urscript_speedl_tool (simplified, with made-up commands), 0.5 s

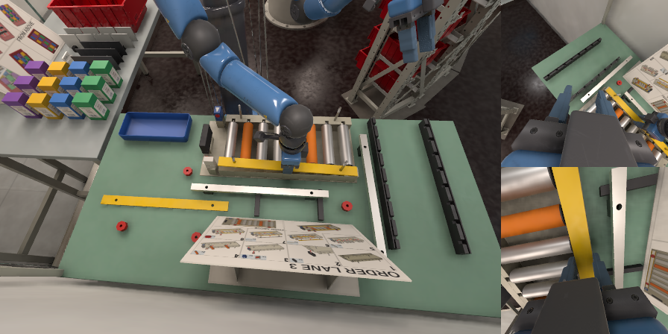R 76 650 318, 0 100 0, -8 0 -100, 31. L 362 380 466, 37 77 -52, -81 0 -58, 47. Base. Camera 730, -6 90 43, 100 6 0

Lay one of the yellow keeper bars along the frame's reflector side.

right: speedl(in_tool([0.000, 0.000, 0.029, 0.00, 0.00, 0.00]), a=5)
right: rq_move(199)
left: speedl(in_tool([0.000, 0.000, 0.000, 0.00, 0.00, 0.00]), a=5)
left: rq_move(127)
set_base([0.000, 0.000, 0.000])
